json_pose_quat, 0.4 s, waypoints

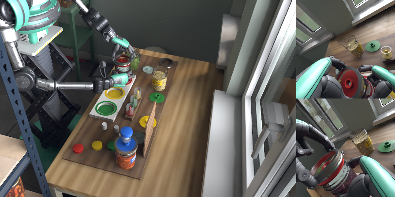R 421 87 84, -24 92 -31, 97 26 0, 74, tips 15 4 125, 23 93 126, 6 92 125, -10 40 59, -21 39 53. L 420 92 166, 0 0 -100, -90 -43 0, 82, tips 15 1 125, 24 -96 126, 6 -97 125, -10 -43 56, -22 -42 51. Base. Camera 806 -1079 963, -14 74 -65, 97 25 7
{"right": {"position": [0.421, 0.087, 0.084], "rotation": [0.466, -0.494, -0.641, -0.358], "gripper": 0.074, "thumb": [0.015, 0.004, 0.125], "index": [0.023, 0.093, 0.126], "middle": [0.006, 0.092, 0.125], "ring": [-0.010, 0.040, 0.059], "little": [-0.021, 0.039, 0.053]}, "left": {"position": [0.420, 0.092, 0.166], "rotation": [0.000, 0.845, -0.535, 0.001], "gripper": 0.082, "thumb": [0.015, 0.001, 0.125], "index": [0.024, -0.096, 0.126], "middle": [0.006, -0.097, 0.125], "ring": [-0.010, -0.043, 0.056], "little": [-0.022, -0.042, 0.051]}, "base": [0.000, 0.000, 0.000]}

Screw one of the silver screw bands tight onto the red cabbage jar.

{"right": {"position": [0.422, 0.087, 0.085], "gripper": 0.059, "thumb": [0.017, 0.037, 0.121], "index": [0.022, 0.080, 0.128], "middle": [0.006, 0.075, 0.123], "ring": [-0.010, 0.041, 0.057], "little": [-0.021, 0.040, 0.052]}, "left": {"position": [0.419, 0.092, 0.157], "gripper": 0.067, "thumb": [0.016, -0.033, 0.123], "index": [0.023, -0.078, 0.127], "middle": [0.006, -0.078, 0.124], "ring": [-0.010, -0.044, 0.055]}}
